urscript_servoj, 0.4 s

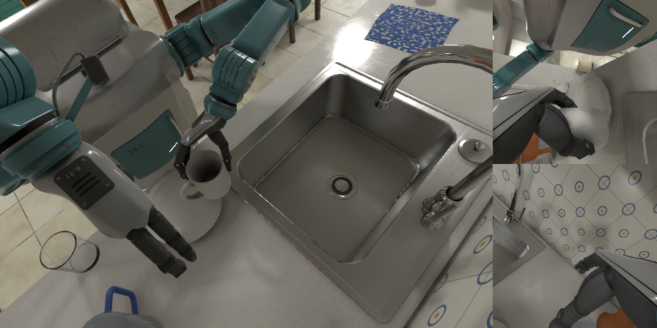R joints 146 20 -85 75 92 -97 55, 560 -89 1207, 0 0 -100, 100 0 0, 96, tips 15 -12 123, 21 106 124, 4 106 125. L joints 133 46 -99 122 130 -45 -71, 431 42 1015, 44 -31 -84, 59 81 1, 67, tips 15 -6 124, 21 -87 125, 4 -90 125. Torso joints 175. Camera 744 -47 1520, -44 26 -86, 69 71 -14
servoj([2.5415, 0.3419, -1.4877, 1.3017, 1.6044, -1.6889, 0.9633]) # right
rq_move(0) # right
set_thumb([0.015, -0.012, 0.123]) # right
set_index([0.021, 0.106, 0.124]) # right
set_middle([0.004, 0.106, 0.125]) # right
servoj([2.3299, 0.8106, -1.7319, 2.1267, 2.2668, -0.7868, -1.2350]) # left
rq_move(77) # left
set_thumb([0.015, -0.006, 0.124]) # left
set_index([0.021, -0.087, 0.125]) # left
set_middle([0.004, -0.090, 0.125]) # left
set_torso([0.175])

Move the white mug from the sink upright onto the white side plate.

servoj([2.5356, 0.3435, -1.4899, 1.3058, 1.6028, -1.6848, 0.9657]) # right
servoj([2.3329, 0.6013, -1.7476, 2.1526, 2.2128, -0.6363, -1.1326]) # left
rq_move(117) # left
set_thumb([0.015, -0.041, 0.118]) # left
set_index([0.020, -0.064, 0.123]) # left
set_middle([0.004, -0.075, 0.123]) # left
set_torso([0.177])
